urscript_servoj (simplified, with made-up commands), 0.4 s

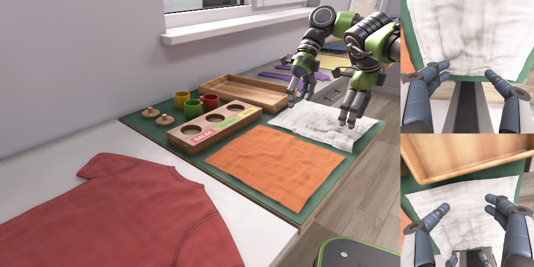R joints 2 -10 105 36 -83 108, 416 -173 840, -2 -3 -100, -35 -93 4, 65, tips 0 -41 145, 12 40 147, -12 40 147. L joints -53 -9 104 33 -75 119, 256 -97 841, 1 3 -100, -35 -93 -3, 64, tips 0 42 146, 12 -40 147, -12 -40 147. Torso joints 708. Base. Camera 322 671 1173, 42 -76 -50, -88 -47 -3
right: servoj([0.0333, -0.1802, 1.8391, 0.6287, -1.4443, 1.8894])
right: rq_move(124)
right: set_thumb([0.000, -0.041, 0.145])
right: set_index([0.012, 0.040, 0.147])
right: set_middle([-0.012, 0.040, 0.147])
left: servoj([-0.9165, -0.1518, 1.8133, 0.5749, -1.3165, 2.0781])
left: rq_move(125)
left: set_thumb([0.000, 0.042, 0.146])
left: set_index([0.012, -0.040, 0.147])
left: set_middle([-0.012, -0.040, 0.147])
set_torso([0.708])
set_base([0.000, 0.000, 0.0000])

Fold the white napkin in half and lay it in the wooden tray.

right: servoj([0.0359, -0.1664, 1.7269, 0.6421, -1.3777, 1.8122])
right: rq_move(123)
right: set_index([0.012, 0.041, 0.147])
right: set_middle([-0.012, 0.041, 0.147])
left: servoj([-0.9083, -0.1515, 1.7128, 0.5955, -1.2379, 1.9971])
left: set_thumb([0.000, 0.041, 0.146])
left: set_index([0.012, -0.041, 0.147])
left: set_middle([-0.012, -0.041, 0.147])
set_base([0.000, 0.000, -0.0002])
